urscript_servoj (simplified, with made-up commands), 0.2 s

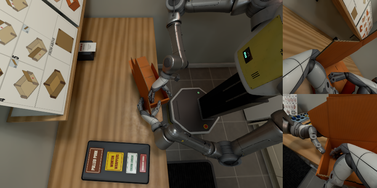R joints 62 40 -91 119 32 -50 114, 494 63 51, -33 48 -81, 94 18 -27, 102, tips 9 -8 134, 25 110 135, 6 110 135, -12 111 132. L joints 14 25 -13 107 79 -62 45, 571 88 88, -29 -92 -25, -94 23 25, 85, tips 10 1 133, 25 -100 135, 7 -100 135, -12 -101 131. Torso joints 788. Base. Camera 655 307 814, -4 -34 -94, -100 5 3
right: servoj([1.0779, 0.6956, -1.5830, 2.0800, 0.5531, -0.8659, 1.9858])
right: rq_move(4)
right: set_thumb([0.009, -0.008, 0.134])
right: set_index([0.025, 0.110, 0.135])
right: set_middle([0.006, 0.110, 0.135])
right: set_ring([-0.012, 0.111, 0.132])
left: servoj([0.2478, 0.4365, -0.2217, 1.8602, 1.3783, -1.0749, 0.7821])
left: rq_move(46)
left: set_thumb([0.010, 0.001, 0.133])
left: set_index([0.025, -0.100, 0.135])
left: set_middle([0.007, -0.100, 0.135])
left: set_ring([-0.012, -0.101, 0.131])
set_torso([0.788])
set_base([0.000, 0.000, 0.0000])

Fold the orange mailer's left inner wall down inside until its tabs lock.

right: servoj([1.1337, 0.6587, -1.6014, 2.0673, 0.6423, -0.9014, 1.9647])
left: servoj([0.2226, 0.4090, -0.2286, 1.8484, 1.3585, -1.0278, 0.6970])
left: rq_move(81)
left: set_thumb([0.015, -0.030, 0.133])
left: set_middle([0.006, -0.095, 0.136])
set_torso([0.786])
set_base([0.000, 0.000, -0.0002])
